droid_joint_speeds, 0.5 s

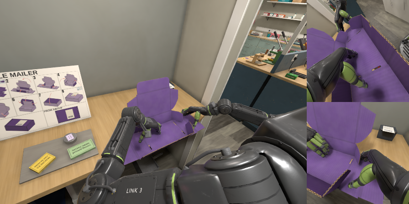R joints 33 41 -51 107 46 -46 51, 477 -66 895, -5 54 -84, 98 19 6, 93, tips 15 -7 124, 20 101 125, 4 101 125, -13 101 121, -28 101 104. L joints 34 43 -40 97 79 -68 -49, 458 168 875, 8 -1 -100, -20 98 -3, 96, tips 14 12 123, 21 -106 124, 4 -106 125, -13 -107 121, -28 -104 102. Torso joints 472. Base. Camera 8 404 1454, 73 -37 -58, -39 -91 10

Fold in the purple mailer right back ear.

[0.12, -0.32, -0.23, 0.15, -0.85, -0.70, 0.30, 0.03, 0.000, 0.000, 0.000, 0.000, 0.000, 0.000, 0.000, 0.000, 0.000, 0.000, 0.000, 0.000, 0.000, 0.000, 0.000, 0.00, 0.00, 0.00, 0.00, 0.00, 0.00, 0.00, 0.08, 0.000, 0.000, 0.000, 0.000, 0.000, 0.000, 0.000, 0.000, 0.000, 0.000, 0.000, 0.000, 0.000, 0.000, 0.000, 0.000, 0.000, 0.000, 0.000]
